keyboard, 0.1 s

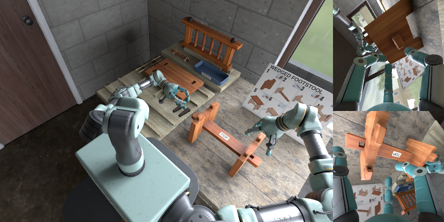R 399 745 478, -30 91 28, -53 -40 74, 87, tips 0 -102 136, 23 13 147, -22 13 146. L 127 845 745, 69 10 -71, -5 100 8, 37, tips 0 49 147, 13 -8 143, -13 -8 143. Base. Camera 1790, 2 78 63, 100 -2 0

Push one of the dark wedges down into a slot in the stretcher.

R> a2 r5 w8 k1 e3 j3 L> a2 f2 w2 i4 j3 z11 thumb 0 -7 0
